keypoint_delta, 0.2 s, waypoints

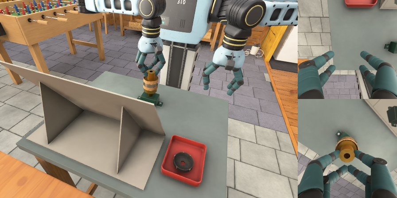R 12 315 566, 0 100 1, -95 0 -31, 24, tips 18 -21 131, 19 20 131, -19 7 126, -19 -6 126. L 241 305 456, 0 100 0, -93 0 37, 56, tips 19 36 131, 19 -37 131, -19 -36 131, -19 37 131. Base. Camera 458, 2 63 78, 100 -3 0

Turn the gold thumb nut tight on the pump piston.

R512499499487501477515501525t500514495i500478491m500495497r500505498 L500500500497500501505500498i500499500m500499500r500501500 B500500500
